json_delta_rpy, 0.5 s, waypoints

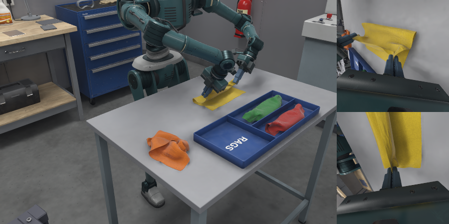R 396 -103 57, -47 -1 -88, 88 2 -47, 2. L 391 129 47, 1 -67 -74, -1 74 -67, 2. Base. Camera 1201 -1049 665, -65 58 -49, 67 74 -2

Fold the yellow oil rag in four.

{"right": {"position": {"x": 23.1, "y": 1.3, "z": -19.0}, "rotation": {"roll": 0.0, "pitch": 4.3, "yaw": 0.0}, "grip": 0.00}, "left": {"position": {"x": 23.4, "y": 0.7, "z": -12.5}, "rotation": {"roll": -0.9, "pitch": 0.7, "yaw": 0.7}, "grip": 0.00}, "base": {"forward": -0.1, "left": -0.2, "turn_left": 0.0}}
